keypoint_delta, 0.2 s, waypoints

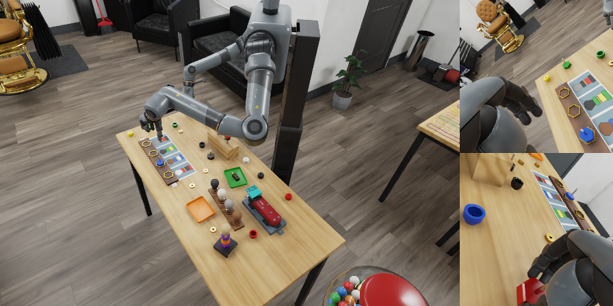R -225 1016 1437, 0 100 0, -20 0 -98, 31, tips 17 21 123, 25 69 125, 6 69 125, -13 40 60. L -305 777 929, 0 100 0, 65 0 -76, 58, tips 17 -9 124, 27 -84 125, 6 -84 124, -13 -40 66. Base. Camera 1064, 1 69 72, 100 -1 0

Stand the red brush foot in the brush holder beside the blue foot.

R535490553498499484500499514t501516497i499492498m500492498r500500498 L501499501502501496496501503t500500500i500500500m500500500r500500500 B500500500
